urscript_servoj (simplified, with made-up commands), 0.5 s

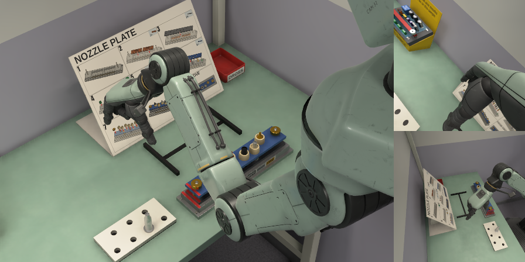R joints 27 29 95 16 -91 -22, 678 -226 209, 0 0 -100, 100 0 0, 80, tips 20 -13 147, 20 121 150, 8 52 90, -13 48 80. Torso joints 755. Base. Camera -53 566 1235, 40 -59 -70, -84 -54 -2
servoj([0.4778, 0.5140, 1.6662, 0.2792, -1.5898, -0.3869])
rq_move(77)
set_thumb([0.020, -0.013, 0.147])
set_index([0.020, 0.121, 0.150])
set_middle([0.008, 0.052, 0.090])
set_ring([-0.013, 0.048, 0.080])
set_torso([0.755])
set_base([0.000, 0.000, 0.0000])

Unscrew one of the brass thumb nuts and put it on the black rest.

servoj([0.4813, 0.5145, 1.6651, 0.2823, -1.5897, -0.3891])
rq_move(76)
set_thumb([0.019, -0.013, 0.148])
set_index([0.020, 0.125, 0.148])
set_middle([0.008, 0.053, 0.090])
set_base([0.000, 0.000, -0.1632])
